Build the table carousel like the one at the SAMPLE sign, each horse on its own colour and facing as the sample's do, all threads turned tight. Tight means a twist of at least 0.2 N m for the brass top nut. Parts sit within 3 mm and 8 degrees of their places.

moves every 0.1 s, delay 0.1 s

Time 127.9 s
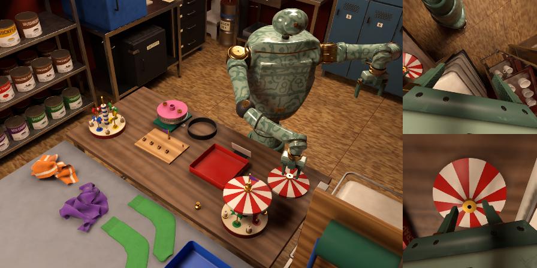C541 R608827551500600501591500459055e552760596 L702755618500600501599500512110e742724673

hold
hold
hold
R500499500499500500460
R500500500500500500460
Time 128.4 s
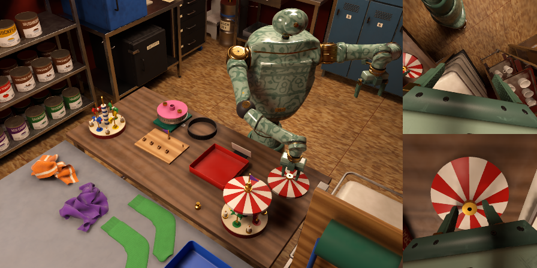C541 R608829551501600501591500459055e552760596 L702755618500600501599500512110e742724673

R499500501500500500460
R500500501500500500470
hold
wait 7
R500494500
R500486500
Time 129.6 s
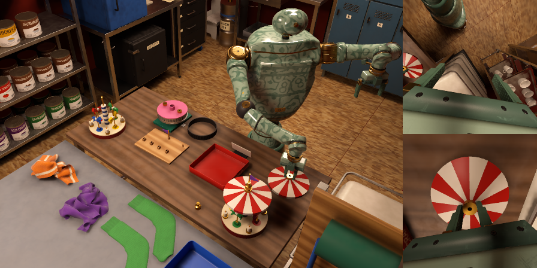C541 R608829551501600501591500459031e552760596 L702755618500600501599500512110e742724673

R500472500
R500462501
R500460501
R500465500
R500474500
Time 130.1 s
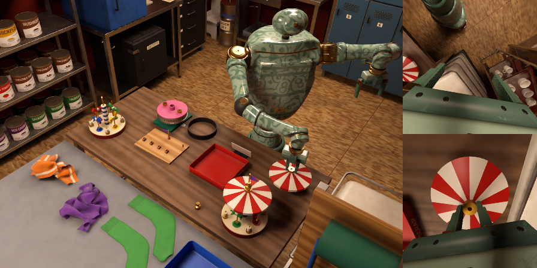C541 R608815551500600501591500459031e549754593 L702755618500600501599500512110e742724673

R500483500
R500492501
hold
hold
hold
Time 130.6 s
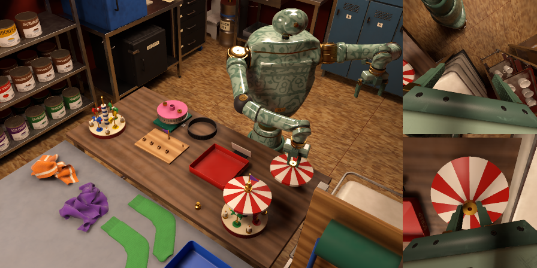C541 R608807551500600501591500459031e548750592 L702755618500600501599500512110e742724673

B499498500
B494494498
B487487496
B481481494
B475475493
B470469491
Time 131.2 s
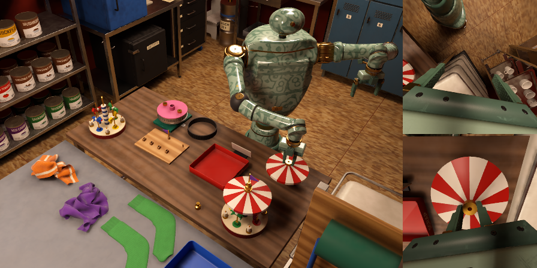C541 R602807555500600501591500458031e542750597 L696756621500600501599500511110e736724676

B466465489
B464463489
B462461488
B461461488
B462462489
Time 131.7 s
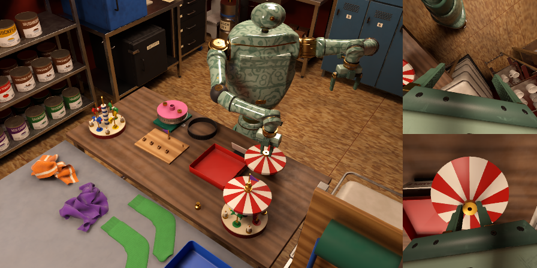C541 R573807572500600501589500454031e513750619 L671756634500600501600500507110e711724689

B465465490
B469468490
B474473492
B479478494
B485485495
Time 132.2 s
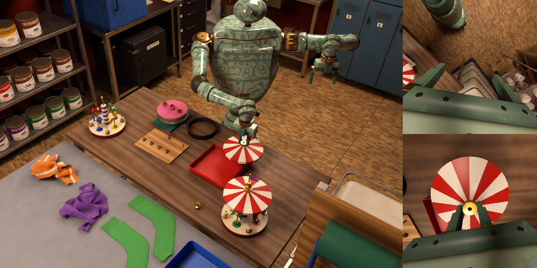C541 R552807587501600501587500452031e496750633 L651755646501600500600499504110e696724698

B492492497
hold
hold
hold
hold
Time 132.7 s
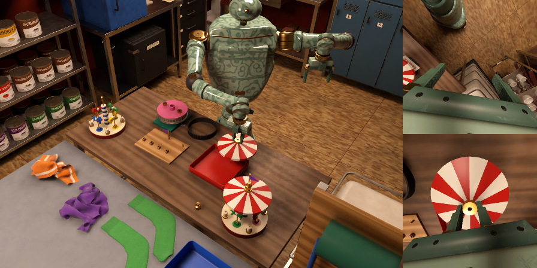C541 R547807591500600501587500451031e491750638 L647756649500600501600500503110e691724700

R499498501
hold
hold
hold
hold
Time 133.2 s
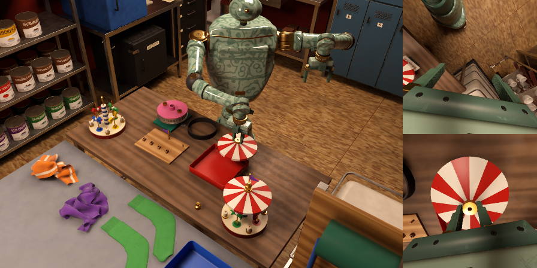C541 R547807591500600501587500451031e491750638 L647755649500600501600500503110e691724700

R493497503
R484495506
R470491511
R457488516500499500500
R447485519
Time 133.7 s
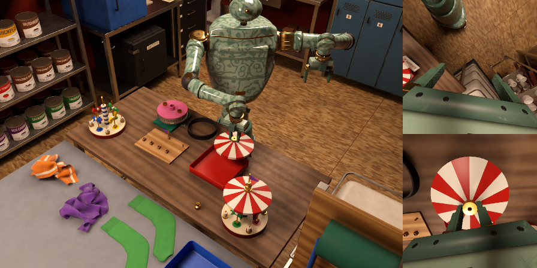C541 R538805594501600500587500451031e477749639 L647756649500600501600500503110e691724700

R441484521501498500500
R439483522501498500500
R439483522501497501500
R439482522501497501500
R439483522501497500500
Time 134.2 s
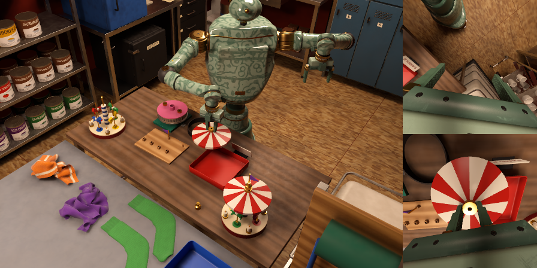C541 R507797604500600500589500455031e448743652 L647755649500600501600500503110e691724700

R440483522
R439483522500498501500
R439483522500497501500
R439483522501497500500
R439483522501498500500
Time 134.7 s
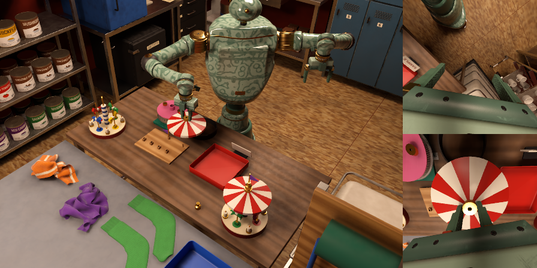C541 R479789614500600500591500458031e431739669 L647755649500600501600500503110e691724700

R438483522500498500500
R439483522500497501500
R438483522500497501500
R439483522501497500500
R439484522501498500500
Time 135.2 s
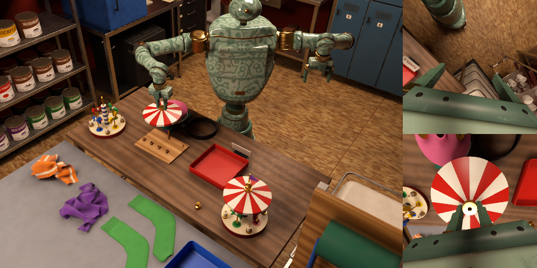C541 R447781625500600500593500463031e420734692 L647755649500600501600500503110e691724700

R439485522500498501500
R439485522500498501500
R440486522500498501500
R442488520500498500500
R450492518
